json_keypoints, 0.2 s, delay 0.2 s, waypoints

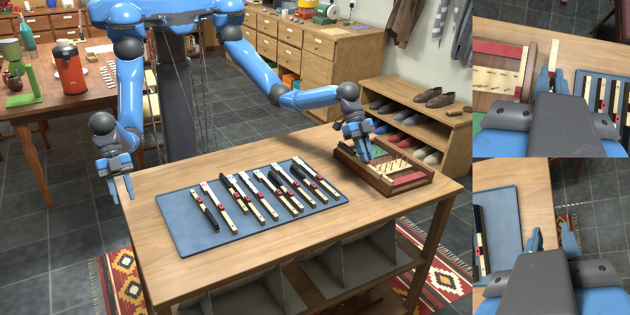R 653 -393 129, 61 1 -79, 2 -100 0, 34. L 797 373 127, 61 -2 -79, -3 -100 0, 12. Base. Camera 1558 -447 775, -78 35 -52, 43 90 -2
{"right": {"points": [579.7, -394.6, 223.6, 652.5, -365.7, 128.7, 653.6, -420.1, 128.6]}, "left": {"points": [723.9, 375.5, 221.7, 797.0, 357.3, 126.9, 798.0, 389.4, 127.0]}, "base": [0.0, 0.0, 0.000]}

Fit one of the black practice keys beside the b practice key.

{"right": {"points": [578.7, -396.0, 223.0, 651.7, -367.6, 128.0, 653.0, -422.0, 128.4]}, "left": {"points": [723.3, 373.8, 222.6, 796.5, 361.8, 127.8, 797.1, 381.8, 127.8]}, "base": [0.1, 80.1, -0.001]}
